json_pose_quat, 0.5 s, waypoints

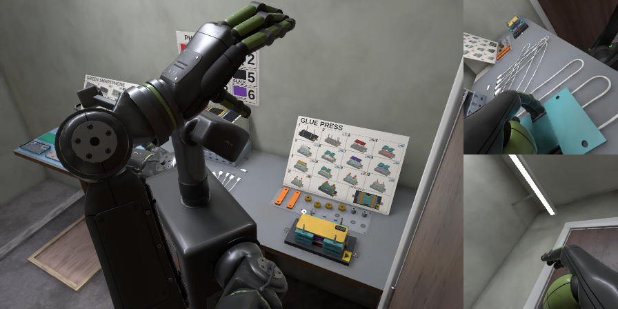R 54 -198 771, 91 15 -39, 39 4 92, 96, tips 15 -12 123, 21 106 124, 4 106 125, -13 107 122, -28 104 102. L 112 672 14, 1 -1 -100, -54 84 -1, 68, tips 15 -5 124, 23 -88 126, 7 -88 125, -10 -41 66, -22 -39 59. Base. Camera -173 -555 920, 38 74 -55, 87 -49 -4
{"right": {"position": [0.054, -0.198, 0.771], "rotation": [0.350, 0.547, 0.630, 0.426], "gripper": 0.096, "thumb": [0.015, -0.012, 0.123], "index": [0.021, 0.106, 0.124], "middle": [0.004, 0.106, 0.125], "ring": [-0.013, 0.107, 0.122], "little": [-0.028, 0.104, 0.102]}, "left": {"position": [0.112, 0.672, 0.014], "rotation": [0.003, -0.279, 0.960, -0.006], "gripper": 0.068, "thumb": [0.015, -0.005, 0.124], "index": [0.023, -0.088, 0.126], "middle": [0.007, -0.088, 0.125], "ring": [-0.010, -0.041, 0.066], "little": [-0.022, -0.039, 0.059]}, "base": [0.000, 0.000, 0.000]}

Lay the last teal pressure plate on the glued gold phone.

{"right": {"position": [0.054, -0.197, 0.771], "rotation": [0.349, 0.548, 0.630, 0.426]}, "left": {"position": [0.112, 0.672, 0.012], "rotation": [0.003, -0.279, 0.960, -0.007], "gripper": 0.057, "thumb": [0.015, -0.012, 0.124], "index": [0.023, -0.084, 0.126], "middle": [0.007, -0.083, 0.125], "little": [-0.021, -0.039, 0.059]}}
